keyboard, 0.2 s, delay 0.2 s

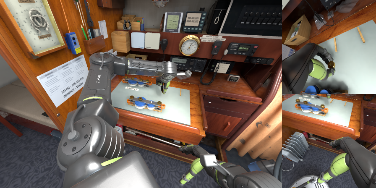R 154 464 165, -51 86 5, 29 12 95, 96, tips 15 -12 123, 21 106 124, 4 106 125, -13 107 122, -28 104 102. L 147 435 580, 0 100 1, 0 1 -100, 17, tips 15 -30 124, 23 -62 125, 6 -61 125, -10 -42 56, -22 -42 51. Base. Head 59 38. Camera 527, 0 62 78, 100 0 0

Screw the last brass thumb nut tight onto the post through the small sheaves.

L> a31 f3 s25 q5 x15
